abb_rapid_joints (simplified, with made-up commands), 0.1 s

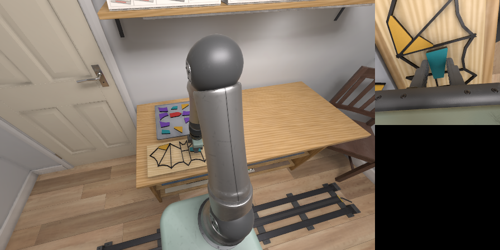R joints -11 25 -14 136 16 20 81, 385 -5 50, 0 0 -100, -99 13 0, 32. Torso joints 479. Base. Head -14 50. Camera 7 132 726, 62 -15 -77, -23 -97 0
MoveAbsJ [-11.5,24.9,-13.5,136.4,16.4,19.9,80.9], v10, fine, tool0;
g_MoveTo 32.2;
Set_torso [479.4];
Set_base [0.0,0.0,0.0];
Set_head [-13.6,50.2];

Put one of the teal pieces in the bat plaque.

MoveAbsJ [-11.0,25.6,-13.1,136.4,16.8,19.3,80.5], v30, fine, tool0;
g_MoveTo 0.1;
Set_base [0.0,-0.1,0.0];
